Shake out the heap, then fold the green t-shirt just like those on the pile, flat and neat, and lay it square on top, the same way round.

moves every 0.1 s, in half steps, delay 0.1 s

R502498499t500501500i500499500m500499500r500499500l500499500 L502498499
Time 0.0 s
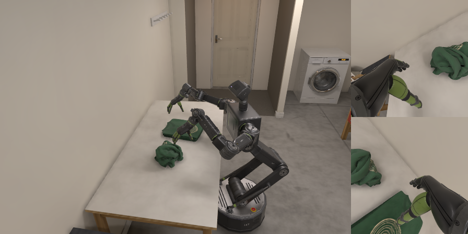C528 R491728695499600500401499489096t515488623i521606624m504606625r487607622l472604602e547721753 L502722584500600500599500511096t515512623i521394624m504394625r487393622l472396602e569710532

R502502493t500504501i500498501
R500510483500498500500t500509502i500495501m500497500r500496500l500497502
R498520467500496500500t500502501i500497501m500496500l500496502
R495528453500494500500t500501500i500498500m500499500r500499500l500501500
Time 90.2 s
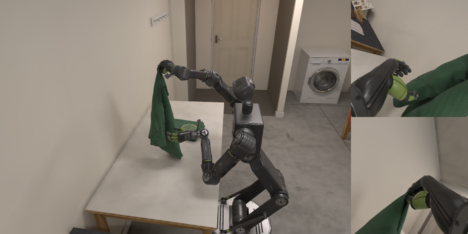C528 R470615629447559560461420545000t518549621i520560627m504549623r487549622l473551609e558637636 L484713599419500559559506581059t514490624i521416625m504415625r487415621l472413609e544759530

R512450521507496508500 L521444505499506503500e480482521
R512452519507496508500 L522446502e481482522
R510456520507498506500 L520450503498504501500
R510462515506498504500 L518458502498504501500
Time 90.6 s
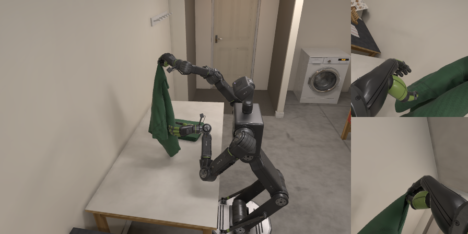C528 R472605634443554562464416540000t518549621i520560627m504549623r487549622l473551609e561634639 L489701599421500562561507579059t514490624i521416625m504415625r487415621l472413609e539755535

R508470510503498503500 L513468501
R507480506501498504500 L510478503501502502500
R503488503 L506486500
L504494499
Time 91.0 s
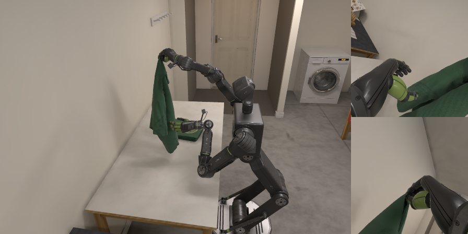C528 R473598636440550563465414537000t518549621i520560627m504549623r487549622l473551609e563633640 L491694600423500563563508577059t514490624i521416625m504415625r487415621l472413609e537753539

hold
hold
hold
hold
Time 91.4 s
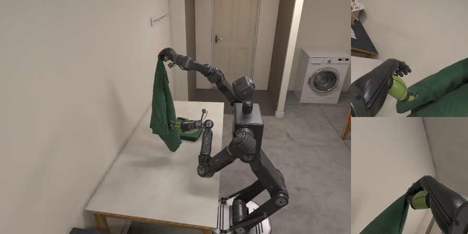C528 R473598637440550562466413537000t518549621i520560627m504549623r487549622l473551609e563633640 L491693600423500564563508577059t514490624i521416625m504415625r487415621l472413609e537753539

R506498498
hold
hold
hold
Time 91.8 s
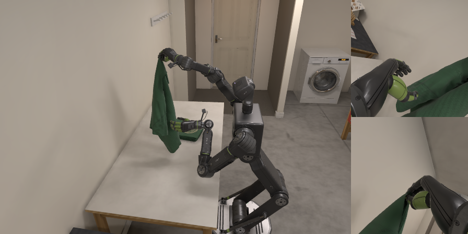C528 R473598636440550563466413537000t518549621i520560627m504549623r487549622l473551609e563633640 L491693600423500564563508577059t514490624i521416625m504415625r487415621l472413609e537753539

hold
hold
hold
hold
